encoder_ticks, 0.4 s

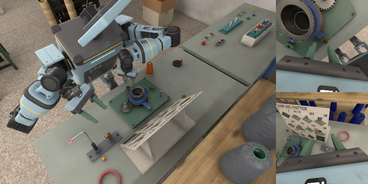R joints 111 52 -40 115 -100 95 30, 531 -244 1176, 63 31 -71, 44 -90 0, 60. L joints 129 24 -91 131 -80 87 48, 318 58 953, 0 1 -100, -86 -52 0, 38. Torso joints 388. Base. Camera 912 -336 1750, -49 38 -78, 66 75 -4
3309,2642,1598,3357,908,3125,2387,60,3513,2320,1016,3539,1133,3035,2593,38,388,0,0,2048

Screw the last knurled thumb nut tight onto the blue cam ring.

3316,2640,1599,3354,910,3129,2386,60,3533,2506,1001,3570,1148,3053,2601,42,385,0,0,2048
